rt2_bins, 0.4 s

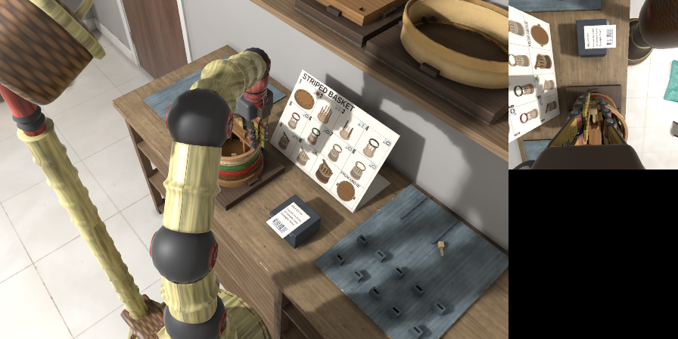R 521 305 257, 0 -1 -100, -100 10 0, 13. Base. Camera -114 -358 1223, 44 47 -77, 71 -71 -3

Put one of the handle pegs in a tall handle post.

0 128 128 126 128 128 128 255 128 128 128
